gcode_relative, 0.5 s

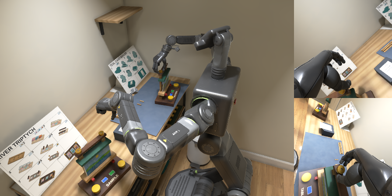R 430 -307 1120, 0 -1 -100, 56 83 -1, 34, tips 15 22 125, 24 71 125, 6 71 126, -10 40 66, -22 39 59. L 457 285 1177, 26 -5 -96, -94 20 -26, 55, tips 15 -12 124, 24 -82 125, 7 -82 125, -10 -40 66, -22 -39 60. Base. Camera -129 891 1860, 40 -70 -59, -89 -45 -7

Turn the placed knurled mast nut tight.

T1 G91 G1 X0.8 Y0.1 Z-0.4 A0.0 B0.1 C56.4 S34.0
T2 G91 G1 X0.9 Y0.0 Z-0.3 A0.0 B0.0 C0.0 S55.2
